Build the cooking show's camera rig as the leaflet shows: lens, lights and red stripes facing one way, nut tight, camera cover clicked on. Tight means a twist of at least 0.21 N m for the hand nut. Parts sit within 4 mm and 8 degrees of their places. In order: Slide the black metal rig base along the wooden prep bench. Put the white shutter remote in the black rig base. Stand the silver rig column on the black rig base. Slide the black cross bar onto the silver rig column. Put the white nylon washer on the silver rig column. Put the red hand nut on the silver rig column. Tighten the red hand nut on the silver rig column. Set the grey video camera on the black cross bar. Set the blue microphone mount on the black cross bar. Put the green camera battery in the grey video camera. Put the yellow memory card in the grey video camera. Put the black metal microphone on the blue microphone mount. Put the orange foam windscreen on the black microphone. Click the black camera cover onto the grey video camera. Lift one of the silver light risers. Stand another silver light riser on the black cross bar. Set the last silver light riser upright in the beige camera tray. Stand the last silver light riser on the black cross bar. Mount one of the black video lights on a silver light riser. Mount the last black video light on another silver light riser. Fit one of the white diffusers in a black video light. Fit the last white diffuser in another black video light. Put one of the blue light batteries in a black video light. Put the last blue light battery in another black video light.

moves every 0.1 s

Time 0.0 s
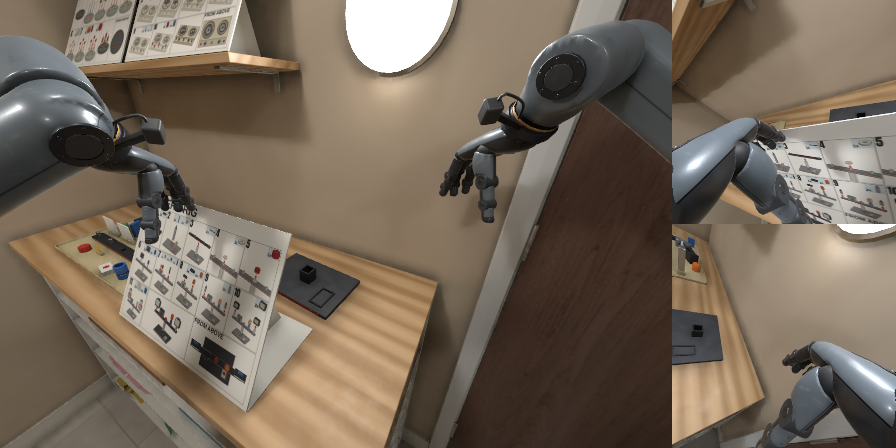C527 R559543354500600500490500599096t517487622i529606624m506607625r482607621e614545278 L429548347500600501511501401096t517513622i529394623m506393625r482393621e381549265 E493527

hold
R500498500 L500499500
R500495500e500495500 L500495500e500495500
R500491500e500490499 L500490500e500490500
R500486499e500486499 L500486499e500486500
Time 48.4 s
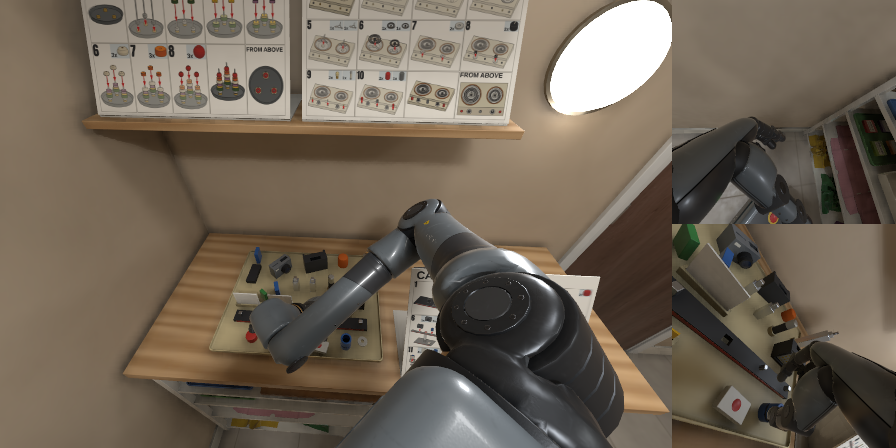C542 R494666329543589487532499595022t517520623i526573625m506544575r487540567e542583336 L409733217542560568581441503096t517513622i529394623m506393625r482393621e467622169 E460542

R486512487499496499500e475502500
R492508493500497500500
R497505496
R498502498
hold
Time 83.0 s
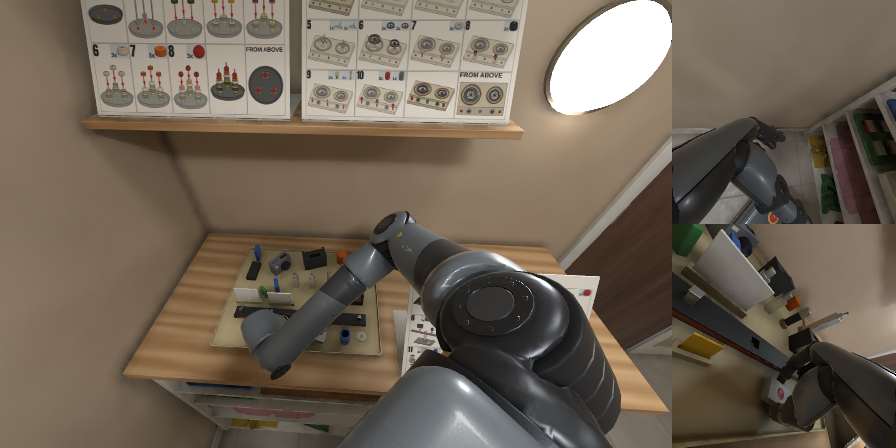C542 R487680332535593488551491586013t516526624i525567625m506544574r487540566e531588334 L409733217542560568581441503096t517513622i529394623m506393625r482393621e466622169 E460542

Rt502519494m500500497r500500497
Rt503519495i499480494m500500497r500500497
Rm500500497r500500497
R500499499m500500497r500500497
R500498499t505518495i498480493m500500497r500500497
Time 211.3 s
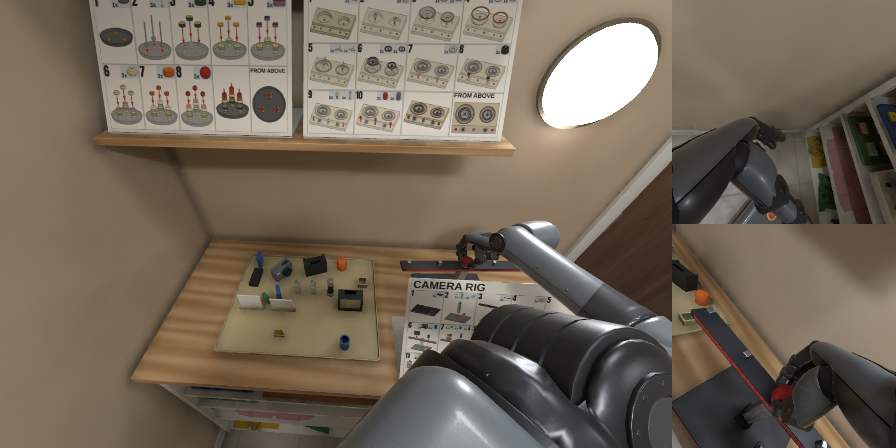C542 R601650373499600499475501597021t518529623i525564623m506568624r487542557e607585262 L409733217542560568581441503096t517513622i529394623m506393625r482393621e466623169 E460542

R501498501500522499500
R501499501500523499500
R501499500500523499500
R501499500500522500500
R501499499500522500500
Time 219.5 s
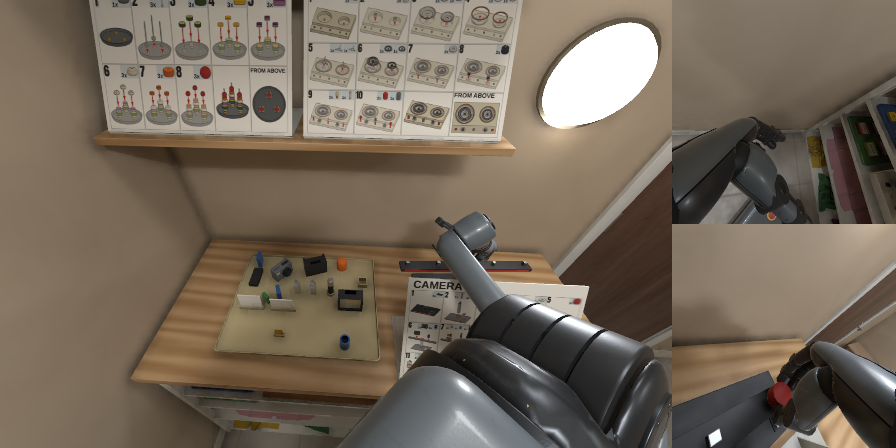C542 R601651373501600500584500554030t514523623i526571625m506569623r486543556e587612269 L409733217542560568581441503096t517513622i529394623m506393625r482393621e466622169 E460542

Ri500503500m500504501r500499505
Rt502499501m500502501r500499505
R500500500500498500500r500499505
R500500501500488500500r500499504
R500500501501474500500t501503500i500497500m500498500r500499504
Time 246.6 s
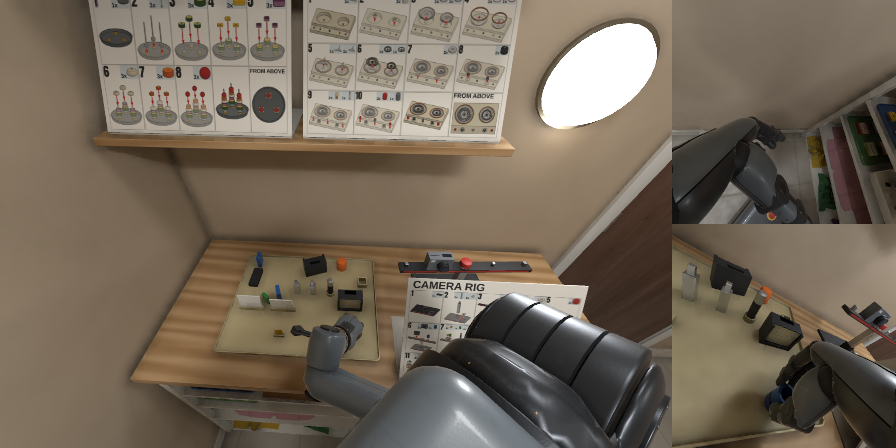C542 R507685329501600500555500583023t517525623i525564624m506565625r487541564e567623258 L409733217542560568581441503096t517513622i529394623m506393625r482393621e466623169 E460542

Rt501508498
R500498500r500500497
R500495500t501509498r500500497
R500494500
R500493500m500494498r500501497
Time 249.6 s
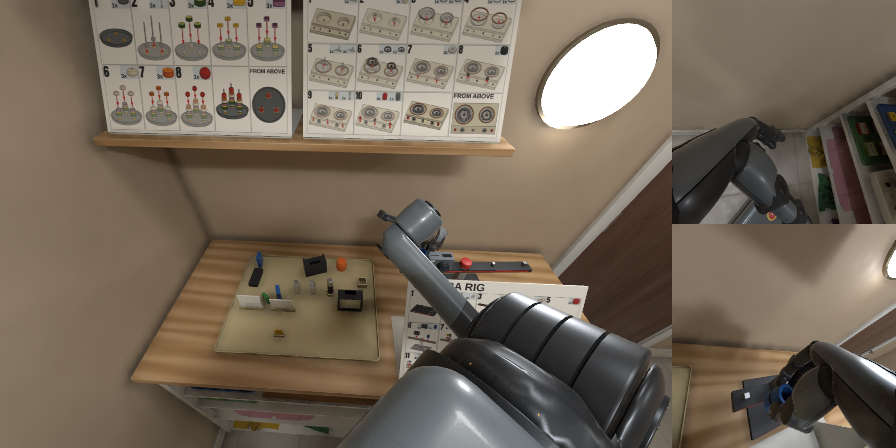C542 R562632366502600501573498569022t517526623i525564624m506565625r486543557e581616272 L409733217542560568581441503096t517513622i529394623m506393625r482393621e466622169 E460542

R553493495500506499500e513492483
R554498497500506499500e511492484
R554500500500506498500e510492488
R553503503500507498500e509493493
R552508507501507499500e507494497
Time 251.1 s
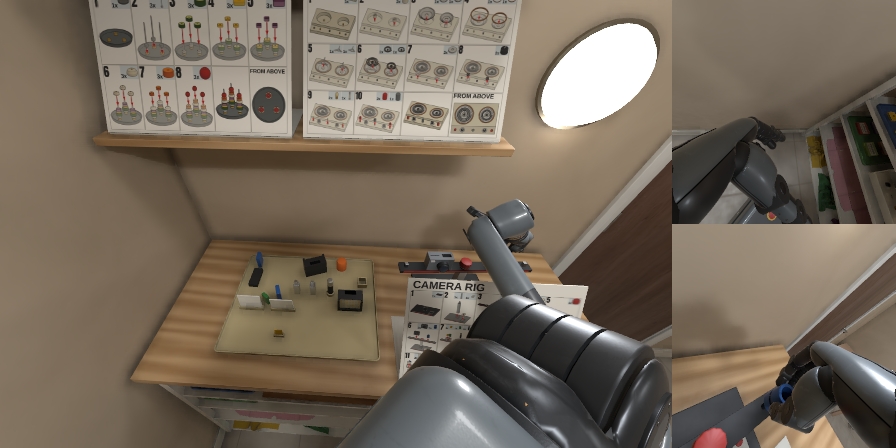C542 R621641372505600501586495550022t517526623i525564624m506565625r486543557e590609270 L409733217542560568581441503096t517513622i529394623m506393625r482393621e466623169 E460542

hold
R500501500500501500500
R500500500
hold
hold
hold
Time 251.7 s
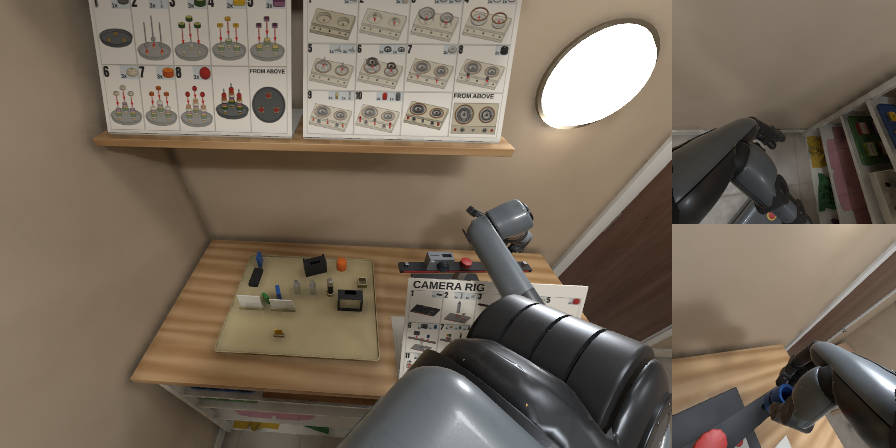C542 R621641373505600501587495549022t517526623i525564624m506565625r486543557e590609270 L409733217542560568581441503096t517513622i529394623m506393625r482393621e466623169 E460542

R500501500499500500500
R499503501498500499500
R499504502498500499500
R499504502
R499505500
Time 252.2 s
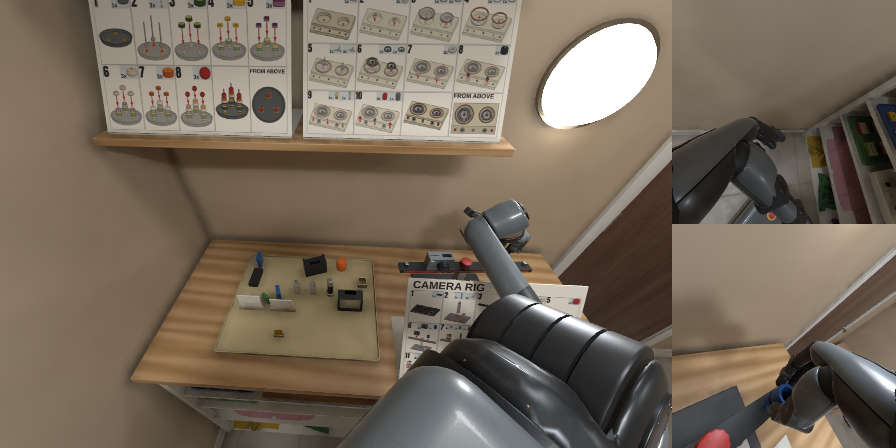C542 R621643373506600498587495549022t517526623i525564624m506565625r486543557e589609271 L409733217542560568581441503096t517513622i529394623m506393625r482393621e466623169 E460542

R500504499t500510498i500497500m500493497
R500504499
R500504500
R500504500
R500504500
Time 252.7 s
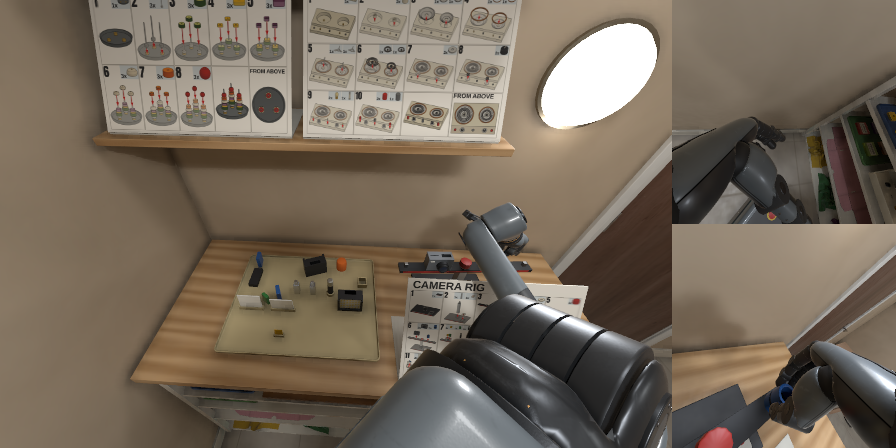C542 R621645373506600498587496549022t517526623i525563625m506565625r486543557e589610271 L409733217542560568581441503096t517513622i529394623m506393625r482393621e466623169 E460542

R500504500
R500503500
R500504500
R500504500
R501503500
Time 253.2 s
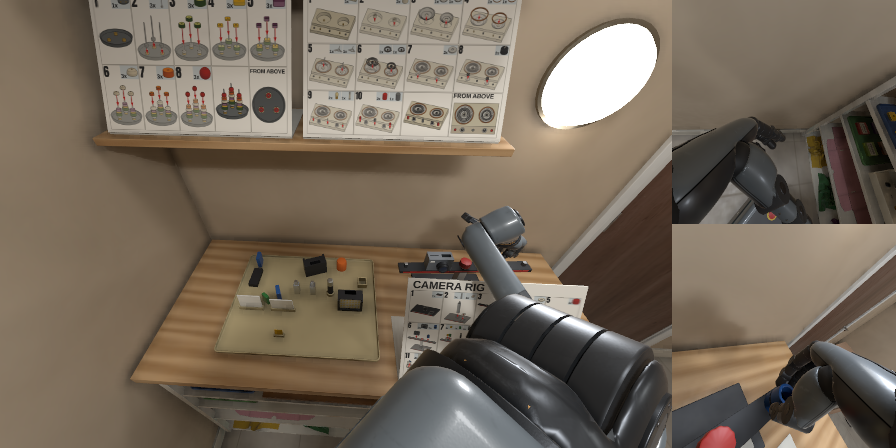C542 R621647373506600498587495549022t517526623i525563625m506565625r486543557e588610271 L409733217542560568581441503096t517513622i529394623m506393625r482393621e466623169 E460542

hold
R500501500
hold
hold
Rt500505499i500499500m500496499
Rt500499500i500499500m500499500
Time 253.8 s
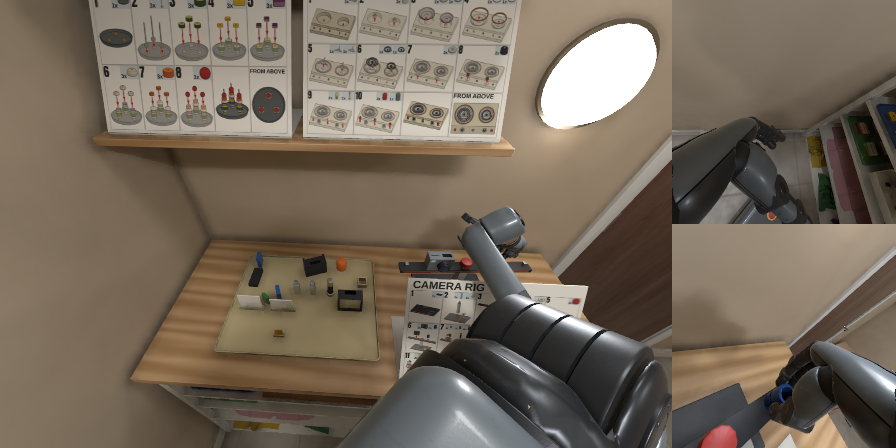C542 R621647373506600498587495549023t517525623i525564625m506565625r486543557e588610271 L409733217542560568581441503096t517513622i529394623m506393625r482393621e466623169 E460542

Ri500501500m500501500
Rt500498500i500502500m500502500
Rt500498500i500503500m500502500
Rt500497500i500503500m500503500
Rt500492500i501510500m500509500r500498504
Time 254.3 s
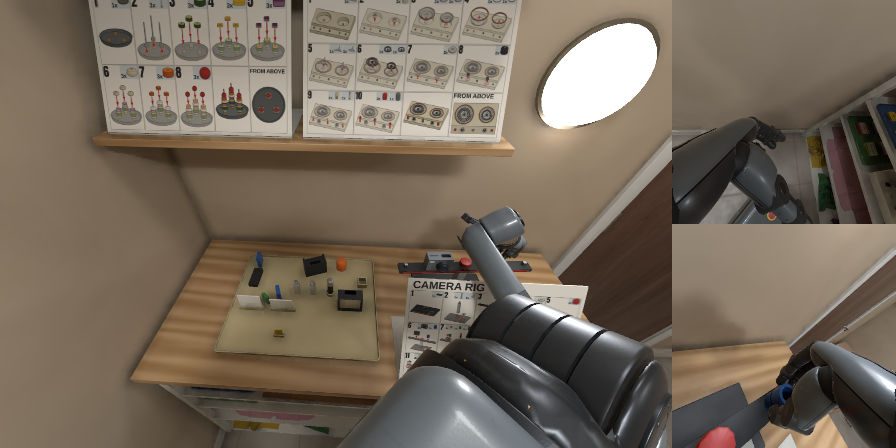C542 R621647373506600498587495549030t517522623i525567625m506568625r486543557e588610271 L409733217542560568581441503096t517513622i529394623m506393625r482393621e466623169 E460542

Rr500497506
Rt500496500r500498507
Rr500499506
Rt500501500i500501500r500500504
hold
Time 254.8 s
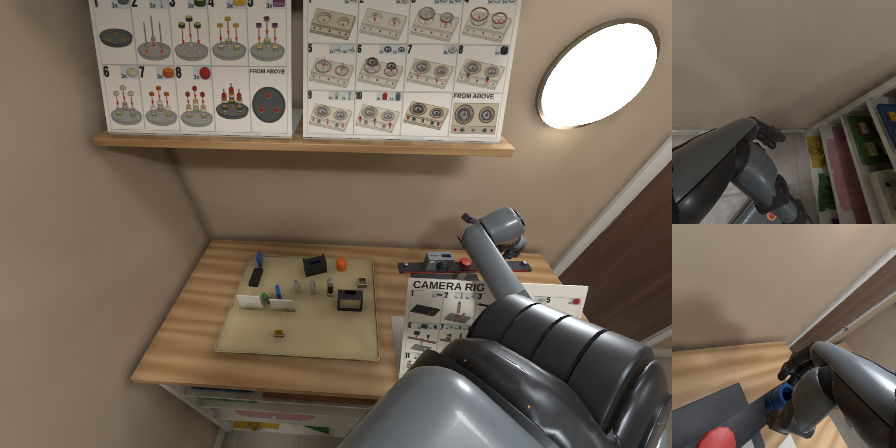C542 R621647373506600498587495549043t517517623i526576625m506576625r487540565e588610271 L409733217542560568581441503096t517513622i529394623m506393625r482393621e466623169 E460542

R500495500r500500501
R500487500r500500501e505495501
R497478500500499500500e507494502
R492470502500498500500e506494504
R480472507500494501500
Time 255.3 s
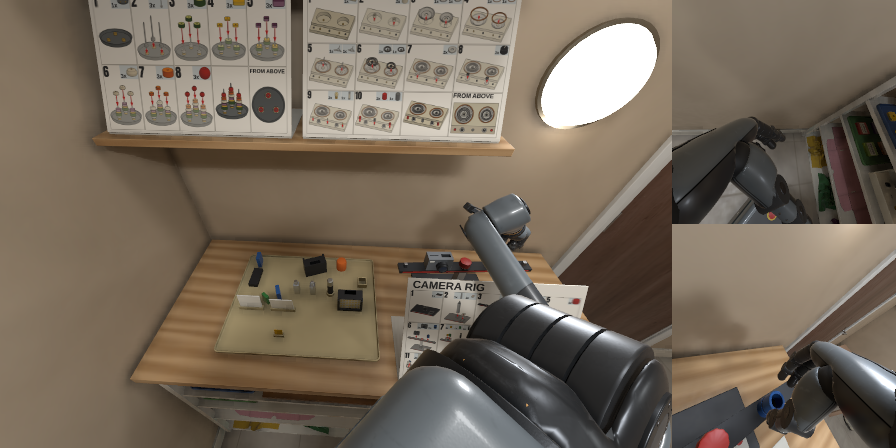C542 R619637374506600499586495551042t517517623i526576625m506576625r487540567e590608272 L409733217542560568581441503096t517513622i529394623m506393625r482393621e466623169 E460542

R463484513501487501500
R452495515501484502500t500501500i500499500m500499499
R448499515501483502500t500505500i500497500m500497499r500500499
R447500514502483502500t500502500r500499500e497502505
R447500513502483503500t500502500m500499500r500499500
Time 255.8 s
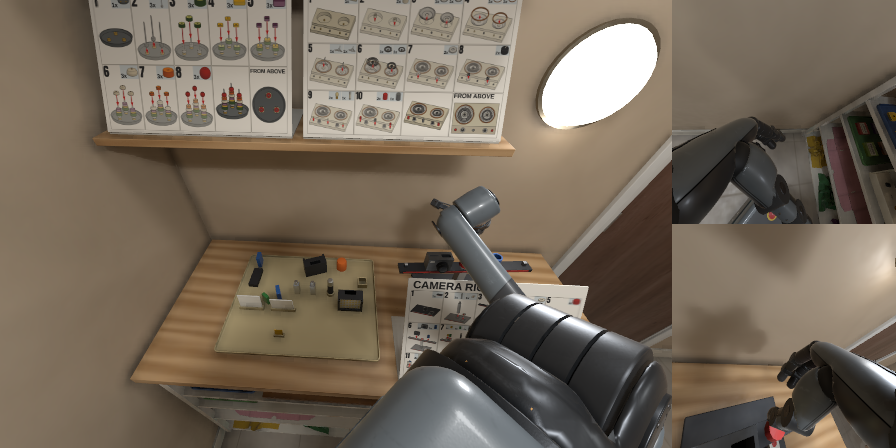C542 R592634382503600503566496575037t517520624i526573625m506574624r487540566e589609274 L409733217542560568581441503096t517513622i529394623m506393625r482393621e466623169 E460542

R448501511501483503500t500505499i500497499m500497499r500500499
R447502510501483502500t500501500i500499500m500500501r500501500
R447502508501484503500t500504500i500497500m500498500r500501499
R447503507501484503500t500499501i500501501m500500501r500500501
R447504506501484503500t500499500i500501500e495502511
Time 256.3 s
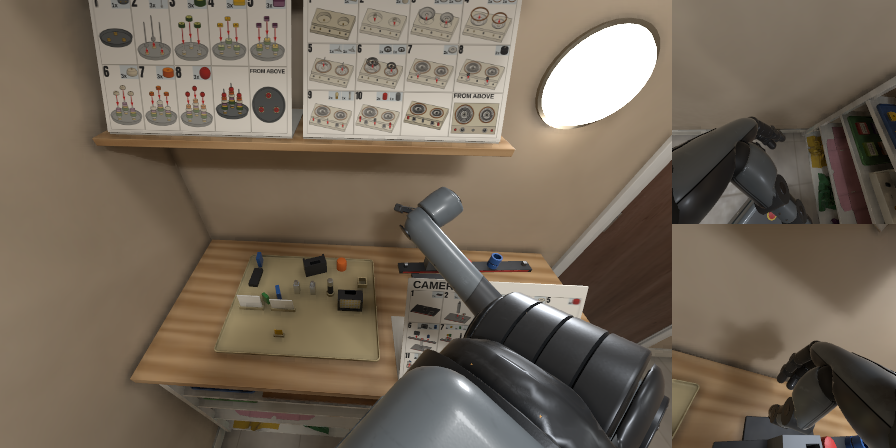C542 R563636387498600504540497592033t517523624i526571625m506572625r487540566e585611279 L409733217542560568581441503096t517513622i529394623m506393625r482393621e466622169 E460542

R446504504500484503500t500498500e495501511
R447505502500484503500
R447507501500484503500
R447508500500484503500
R447508499500484503500
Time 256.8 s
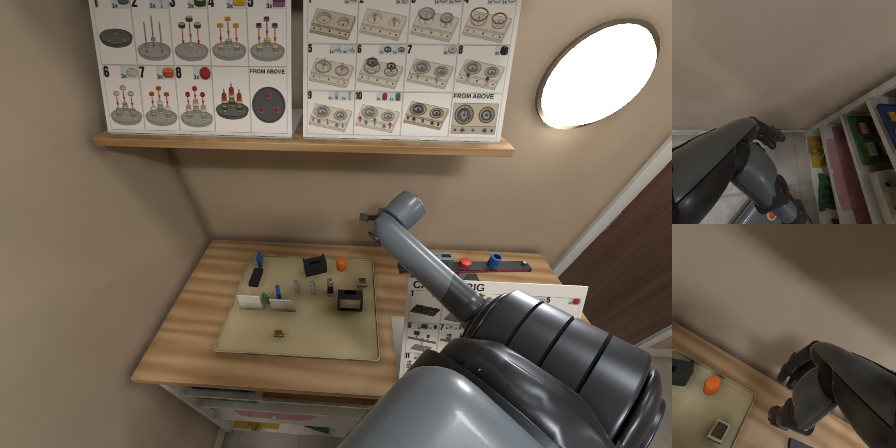C542 R533639389492600503510498599035t517521623i526572625m506572625r487540567e581613286 L409733217542560568581441503096t517513622i529394623m506393625r482393621e466623169 E460542

R447510497500484503500
R447511495500484503500
R448512494500483503500
R449512493500483503500
R449513492499484503500
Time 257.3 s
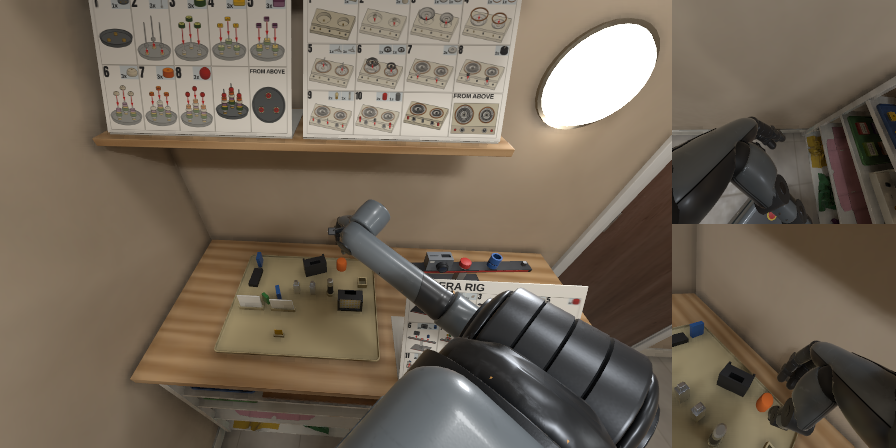C542 R504646386487599499479498598035t517521623i526572625m506572625r487540567e573615293 L409733217542560568581441503096t517513622i529394623m506393625r482393621e466623169 E460542

R449515491499484502500e485501514
R450516490499484502500
R451517488499484503500
R451518486499483503500
R452518486499483503500
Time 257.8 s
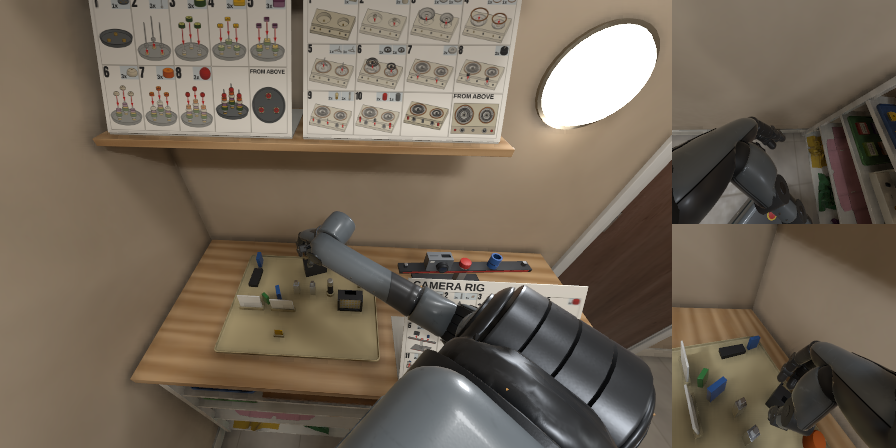C542 R476655380485599492450499586035t517521623i526572625m506572625r487540567e563616300 L409733217542560568581441503096t517513622i529394623m506393625r482393621e466623169 E460542

R452519485498483502500
R453521483498483502500
R454521483498483502500
R456521482498483502500
R463521484499485502500
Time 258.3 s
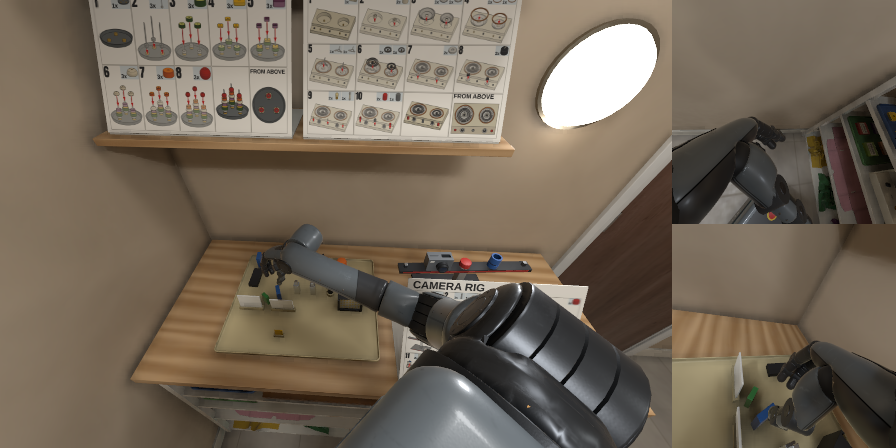C542 R451667370486598483425500566035t517521623i526572625m506572625r487540567e549616307 L409733217542560568581441503096t517513622i529394623m506393625r482393621e466623169 E460542

R471521487499488502500
R481517491499492501500
R490512495499496501500
R496508497500498501500
R498504499
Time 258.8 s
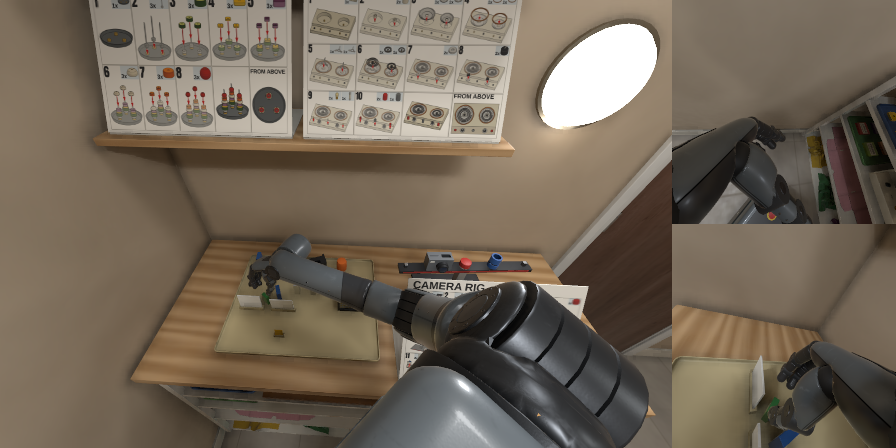C542 R444674367487597481418500557035t517521623i526572625m506572625r487540567e541615309 L409733217542560568581441503096t517513622i529394623m506393625r482393621e466623169 E460542

R499502499500500500500
hold
hold
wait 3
R500501500
R500502500
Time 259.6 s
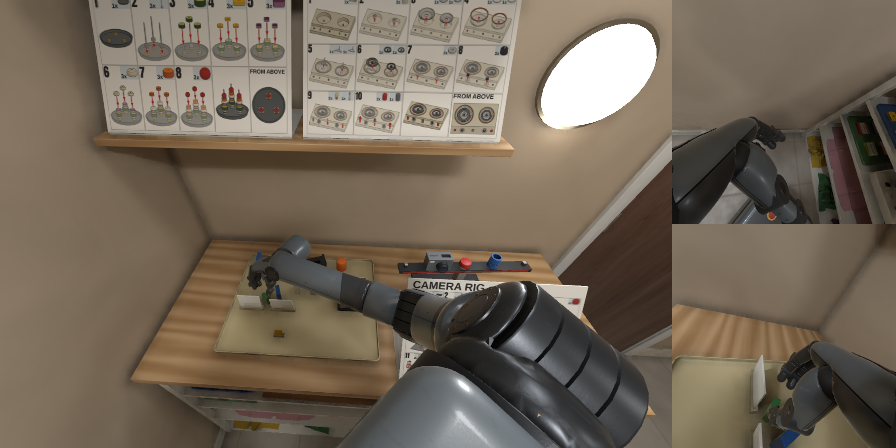C542 R443675367487597481418500557035t517521623i526572625m506572625r487540567e541615309 L409733217542560568581441503096t517513622i529394623m506393625r482393621e466623169 E460542

R500504500500500499500
R501505500
R501505500501500499500
R500506499
R500506499
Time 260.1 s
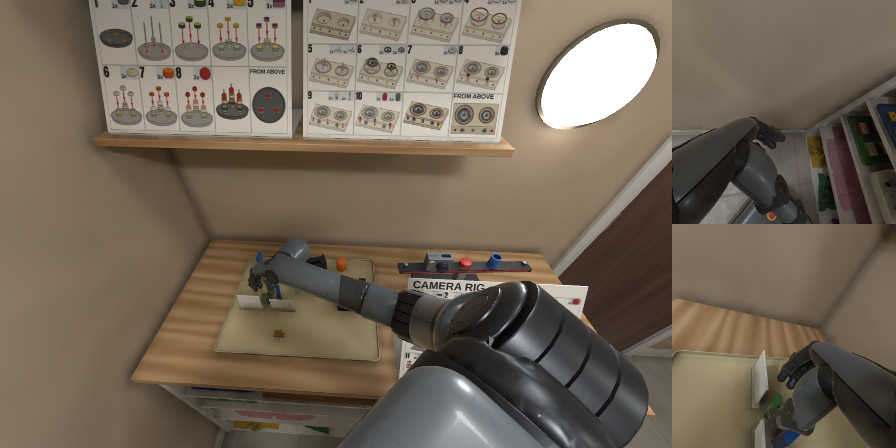C542 R443677367488598482418501557035t517521623i526572625m506572625r487540567e540616309 L409733217542560568581441503096t517513622i529394623m506393625r482393621e466623169 E460542

R500505500
R500505500
R500505500
R500506500
R500506500
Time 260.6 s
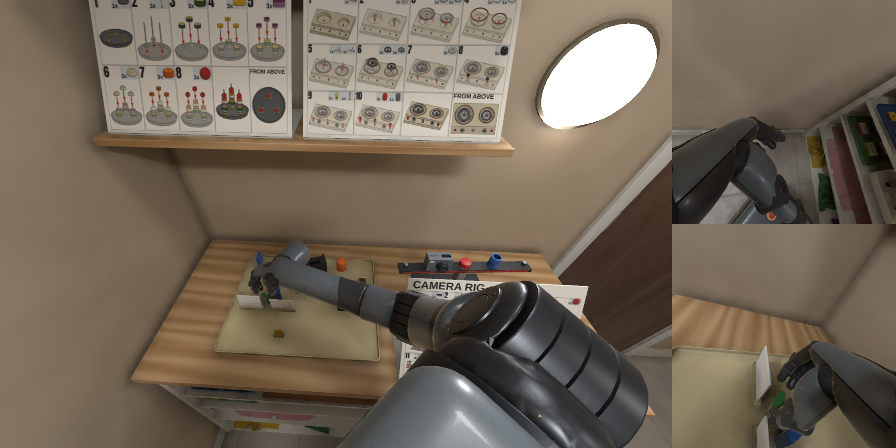C542 R443681366488598482418501557035t517521623i526572625m506572625r487540567e539616309 L409733217542560568581441503096t517513622i529394623m506393625r482393621e466623169 E460542

R500505500
R500505500
R500505500
R500505500
R500503500
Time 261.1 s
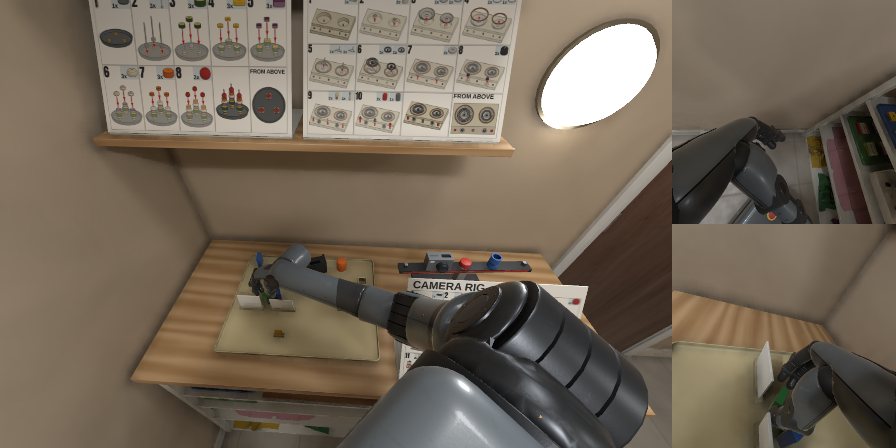C542 R443683367488598482418501557035t517521623i526572625m506572625r487540567e538616308 L409733217542560568581441503096t517513622i529394623m506393625r482393621e466623169 E460542

R500501500
hold
hold
R500500500
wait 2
R500501500t500503500i500497500m500497500
Rt500505500i500495500m500494500
R500500500
Rt500504500i500495500m500494500
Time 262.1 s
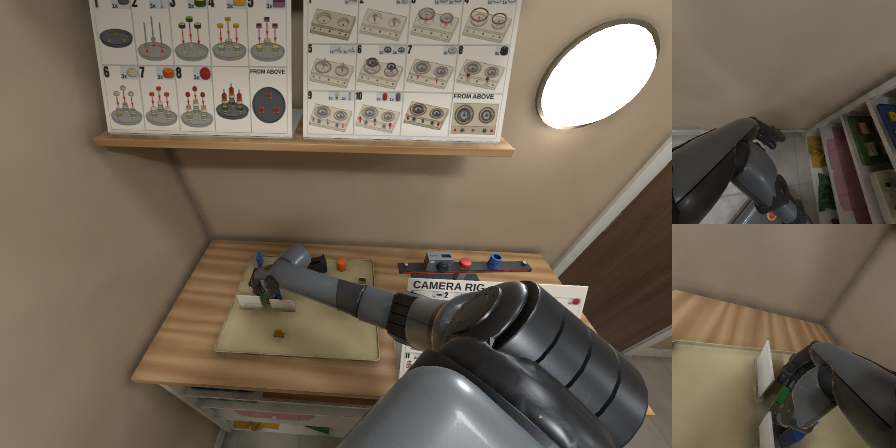C542 R443684367488598482418501557027t517525623i525568625m506568625r487540567e538616308 L409733217542560568581441503096t517513622i529394623m506393625r482393621e466623169 E460542

Rt500504500i500495500m500494500
Ri500495500m500494500
Rt500499500i500495500m500500499
Ri500495500
Ri499495500
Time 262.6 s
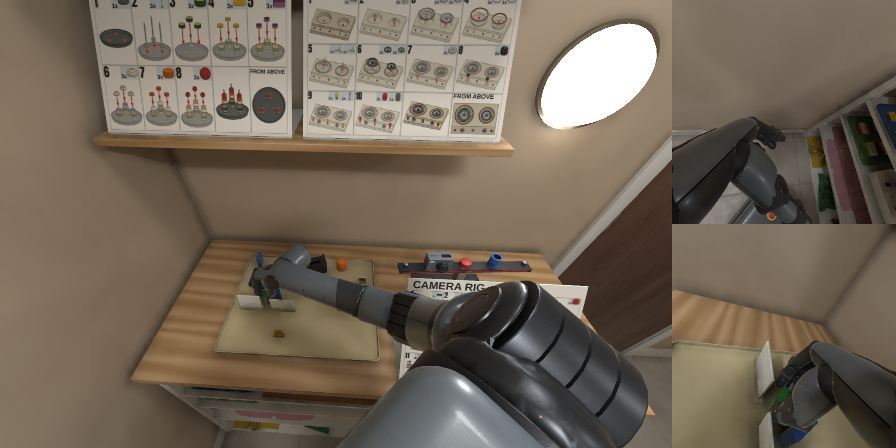C542 R443684367488598482418501557022t517525624i525562625m506565625r487540567e538616308 L409733217542560568581441503096t517513622i529394623m506393625r482393621e466623169 E460542

Ri499494500
Ri499494500
Ri499494500
Rt500503499i500498499m500499500
Rt500508498i500497498m500497499r500500499
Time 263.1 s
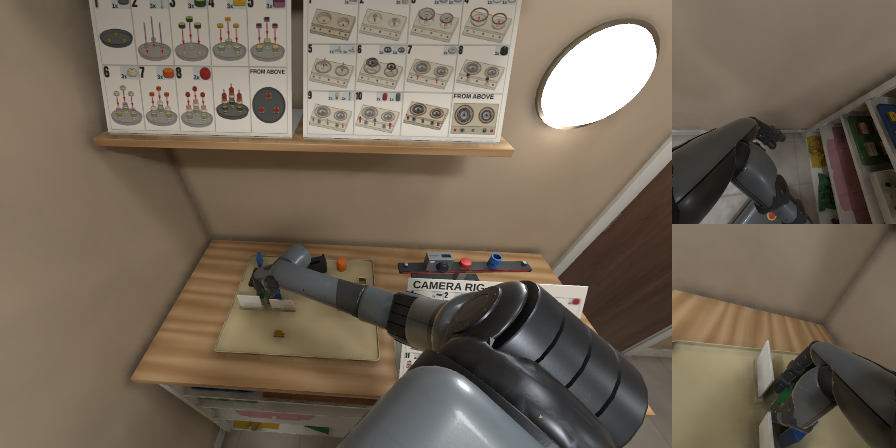C542 R443684367488598482418501557018t517525624i524554625m506565624r487540567e538616308 L409733217542560568581441503096t517513622i529394623m506393625r482393621e466623169 E460542

Rr500500497
Rt500506499m500496499
Rt501506500i500498500m500495499r500500497
R500498500t501508499r500500497
R500497500i500497499m500494498r500500497
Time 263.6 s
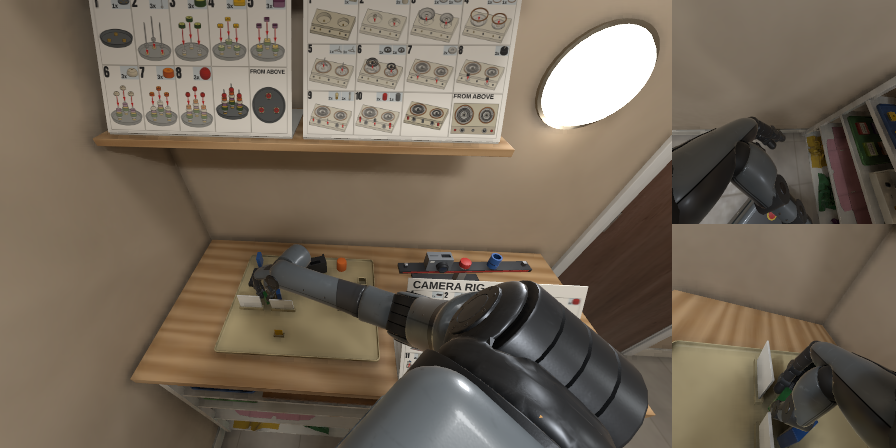C542 R443684367488598482418501557014t517528624i524553624m506565625r487540563e538616308 L409733217542560568581441503096t517513622i529394623m506393625r482393621e466623169 E460542

R500495500t500510498i500496499m500493498r500500497
R500493500m500492497r500500497
R500492500
R500494500r500501498
R500496500t501510497r500501498
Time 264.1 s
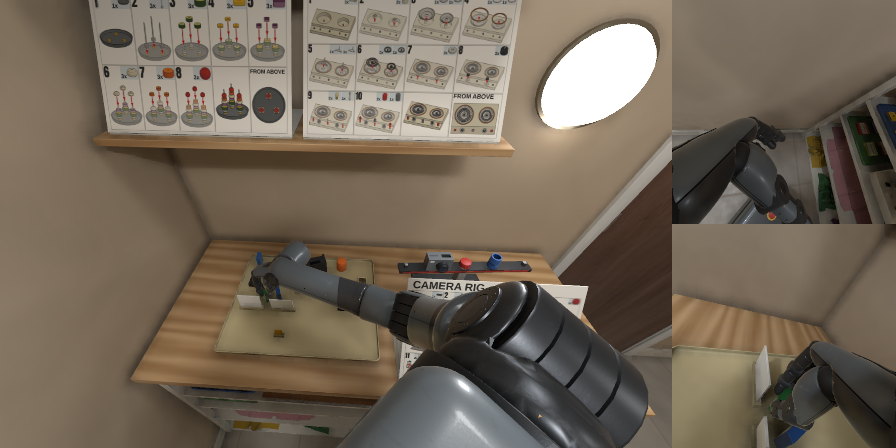C542 R443681367488598482418501557013t517529624i524551624m506565625r487540559e539616309 L409733217542560568581441503096t517513622i529394623m506393625r482393621e466623169 E460542

Rt501511497
Rm500491497r500501499
hold
Rr500501499
Rr500501499
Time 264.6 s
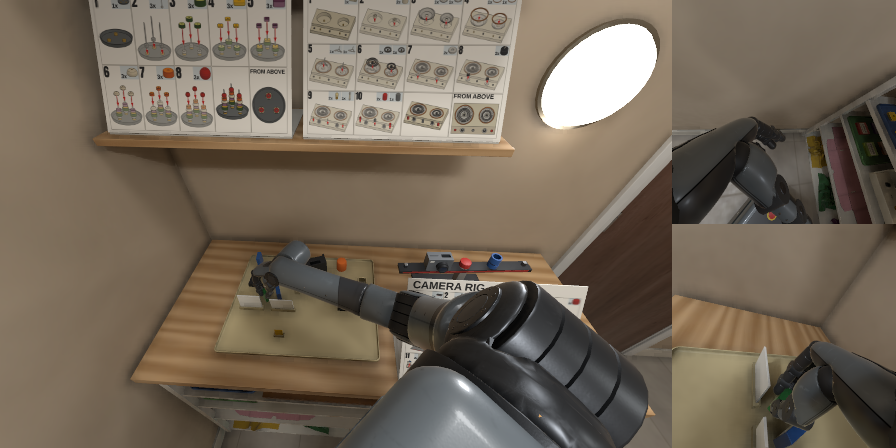C542 R443680367488598482418501557013t517529623i524551624m506565625r487542557e539616309 L409733217542560568581441503096t517513622i529394623m506393625r482393621e466623169 E460542

R500496500t500512497m500491496
R500488500i500497499
R501477500m500490496
R502467501500501500500
R508466505500505500500
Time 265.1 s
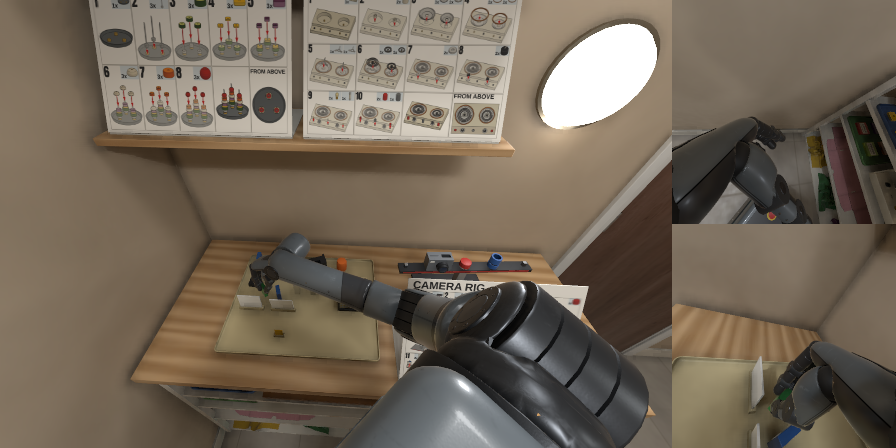C542 R444671367488598482418500558013t517529623i524551624m506565625r486543556e542615309 L409733217542560568581441503096t517513622i529394623m506393625r482393621e466623169 E460542

R518472511501512500500
R525479515501516500500
R529485517501518500500
R531488517501518500500
R532489516501518500500
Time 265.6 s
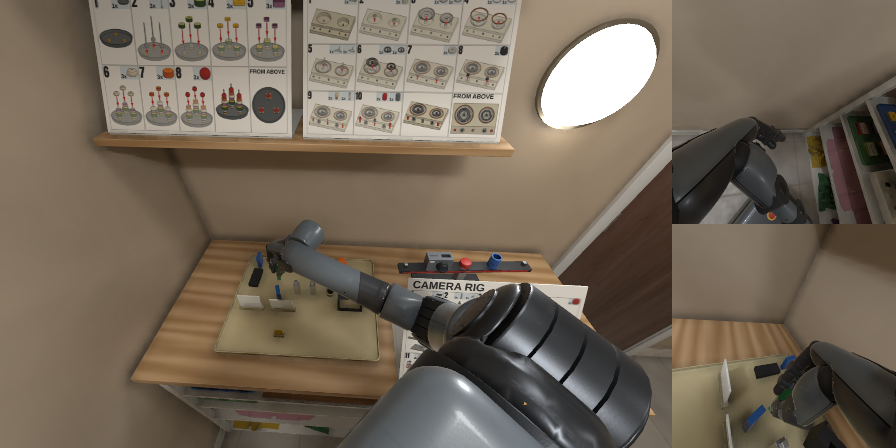C542 R457660375483598488438499579013t517529623i524551624m506565625r486543556e551617305 L409733217542560568581441503096t517513622i529394623m506393625r482393621e466623169 E460542

R533489516501519499500
R534489515500519499500
R535489514501518499500
R537489513501518499500
R538489511501518499500
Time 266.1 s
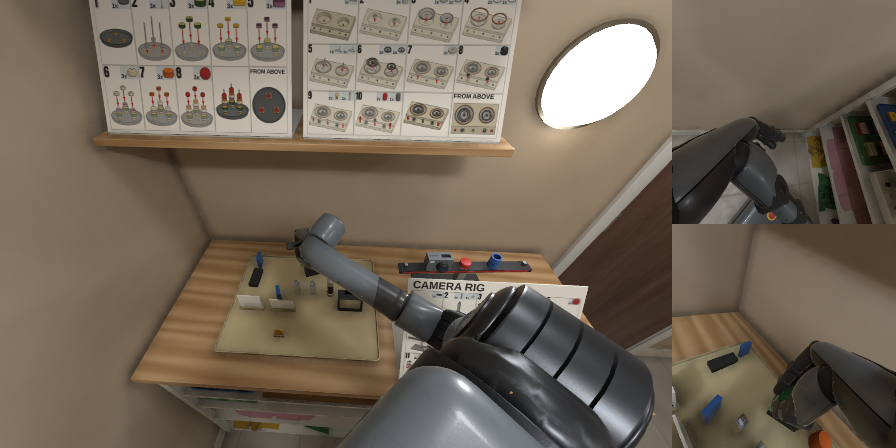C542 R476653383481598496470498595013t517529623i524551624m506565625r486543556e557619298 L409733217542560568581441503096t517513622i529394623m506393625r482393621e466623169 E460542

R539489510501519499500
R540489510501519499500e512501491
R541489509500518499500
R543488507500518499500
R543488505501519499500
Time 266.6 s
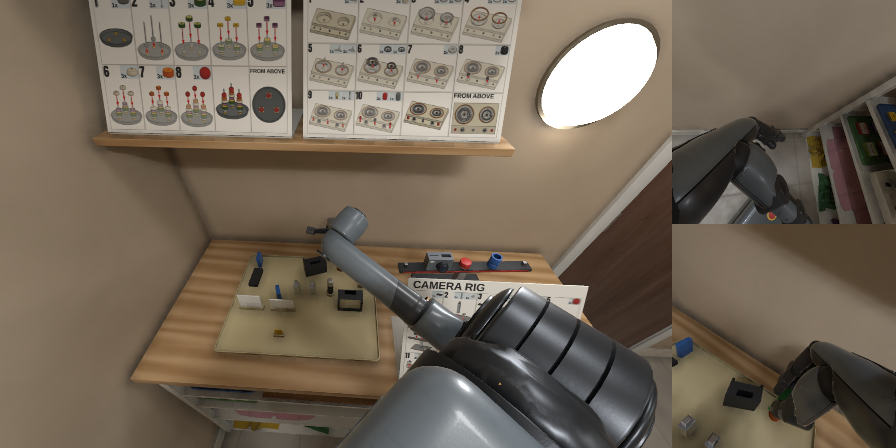C542 R499646388482598504505497600012t517529623i524551624m506565625r486543556e563620292 L409733217542560568581441503096t517513622i529394623m506393625r482393621e466622169 E460542

R543489504501519499500
R543489503500518499500
R544489501500518498500
R545489499500518498500
R544489498500518499500
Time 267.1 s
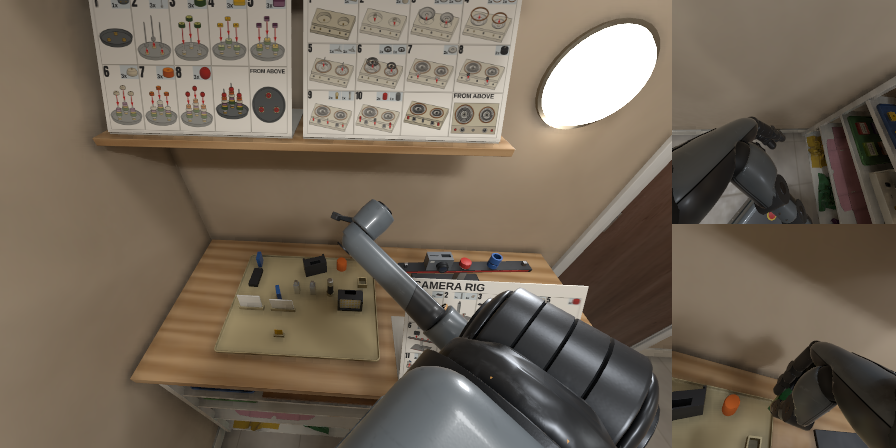C542 R524640389486598511539495592012t517529623i524551624m506565625r486543556e567620287 L409733217542560568581441503096t517513622i529394623m506393625r482393621e466623169 E460542

R544489496500519499500e507499493
R544489495500519498500e508498494
R544489493500518498500
R544489492500518498500
R544489490499519498500
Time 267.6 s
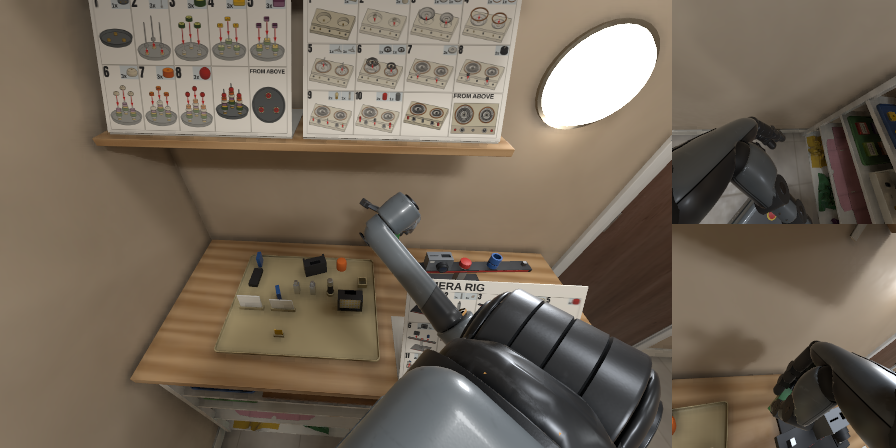C542 R548634386493598516569493572012t517529623i524551624m506565625r486543556e570620282 L409733217542560568581441503096t517513622i529394623m506393625r482393621e466623169 E460542

R542489489499519499500
R541490487499518499500e505499495
R541493486499518498500e506499494
R540496485500518498500t501513496i500499499m500489495e504500494
R534500486499516499500e502500493
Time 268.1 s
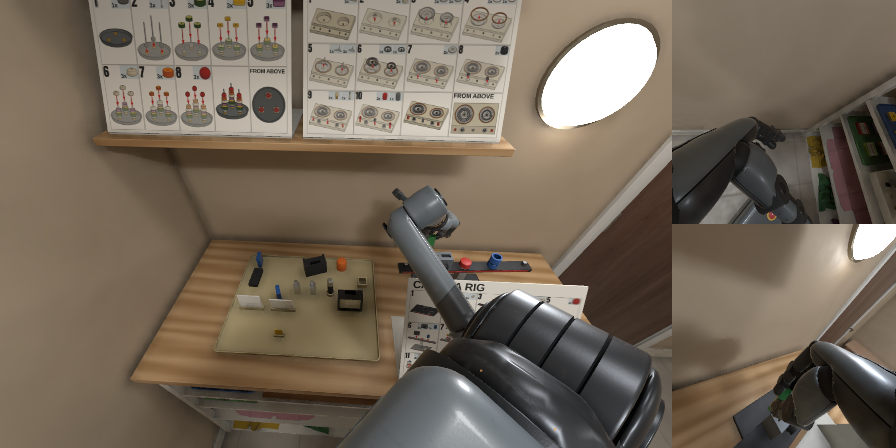C542 R571629378500599517589492544012t517529623i524551624m506565625r486543556e572620279 L409733217542560568581441503096t517513622i529394623m506393625r482393621e466623169 E460542

R528502488499514499500e501500494
R520503491500510499500e501500495
R513504494500506499500
R507504496499503499500
R503503498499502499500
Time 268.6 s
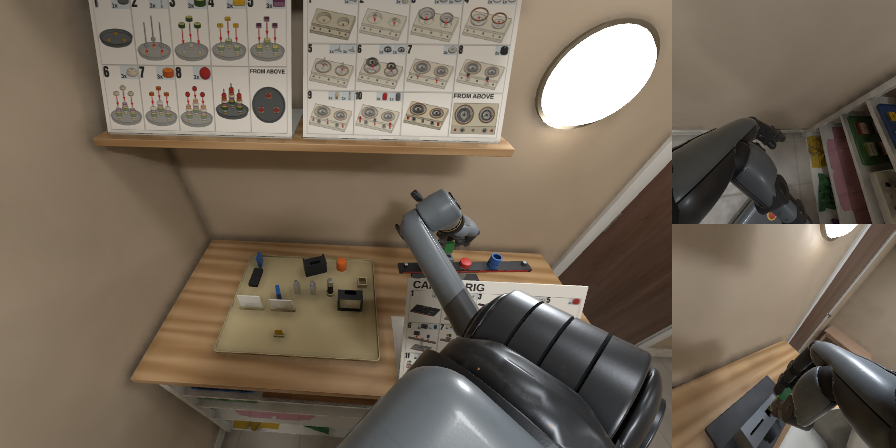C542 R582631373504599515595492529012t517530623i524551624m506565625r486543556e572620276 L409733217542560568581441503096t517513622i529394623m506393625r482393621e466623169 E460542

R501501499500501500500
R500500500
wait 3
R500500500
hold
hold
R500501500
R498503500500500499500
